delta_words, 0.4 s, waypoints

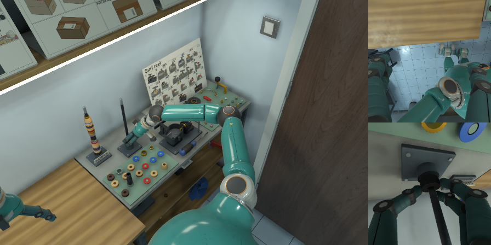R -247 1003 908, -61 79 7, -35 -20 -91, 22, tips 0 -20 145, 12 23 147, -12 14 144. L -376 662 297, 0 100 0, 77 0 64, 126, tips 0 75 145, 12 -74 147, -12 -74 147. Base. Camera 1058, 1 70 72, 100 -1 0

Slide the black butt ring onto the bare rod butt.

R down 5 tipaway 0 open 6t500496500i500504500m500504500 L right 0
